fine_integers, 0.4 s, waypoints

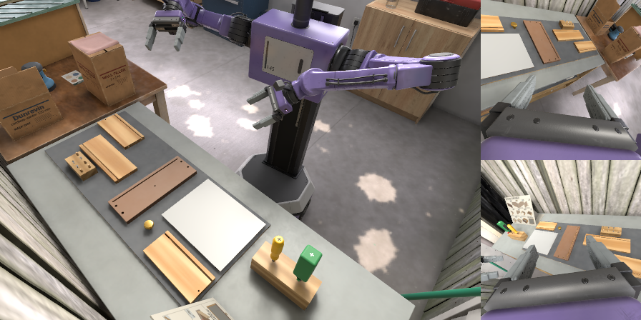R 447 -318 1171, 82 34 -46, 32 -94 -13, 94. L 411 31 1023, 43 -68 -60, -69 -67 27, 94. Base. Camera 1093 387 1624, -58 -34 -74, -54 84 4
44662,-31769,117052,-24534,-3102,-14394,9400,41082,3099,102271,22625,-7891,9407,9400,0,0,0

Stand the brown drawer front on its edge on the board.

45257,-31390,116357,-24429,-3580,-14256,9400,41082,3099,102271,22625,-7891,9407,9400,0,0,0
